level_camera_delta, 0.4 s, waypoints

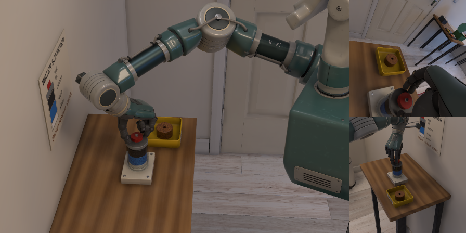R -100 863 1080, 1 100 0, 74 -1 67, 40, tips 13 19 124, 24 74 125, 7 74 125, -10 41 63, -21 40 55. Base. Camera 985, 0 60 80, 100 0 0

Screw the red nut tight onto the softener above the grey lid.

R509464500500496500501t501500501i500500500m500501500r500500502l501499503 B500500500
